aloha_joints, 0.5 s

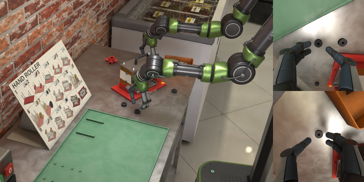R joints 0 15 76 -28 -61 -132, 613 -264 893, 1 0 -100, -76 65 0, 38, tips 0 -28 145, 12 27 146, -12 27 147. L joints 0 16 74 29 -61 132, 616 178 892, 0 0 -100, 76 -65 0, 39, tips 0 28 146, 12 -27 146, -12 -27 146. Torso joints 762. Base. Camera 533 1581 1859, 6 -84 -54, -99 -11 7
[0.007, 0.274, 1.299, 0.502, -1.064, 2.299, 0.31, 0.000, 0.028, 0.146, 0.012, -0.027, 0.146, -0.012, -0.027, 0.146, -0.005, 0.256, 1.328, -0.496, -1.064, -2.301, 0.30, 0.000, -0.028, 0.145, 0.012, 0.027, 0.146, -0.012, 0.027, 0.147, 0.762, 0.000, 0.000, 0.000]

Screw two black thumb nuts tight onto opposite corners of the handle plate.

[0.007, 0.294, 1.188, 0.530, -0.985, 2.246, 0.31, 0.000, 0.029, 0.145, 0.012, -0.028, 0.146, -0.012, -0.027, 0.146, -0.003, 0.269, 1.225, -0.521, -0.984, -2.252, 0.31, 0.000, -0.029, 0.145, 0.012, 0.027, 0.146, -0.012, 0.027, 0.147, 0.762, 0.000, 0.000, 0.000]
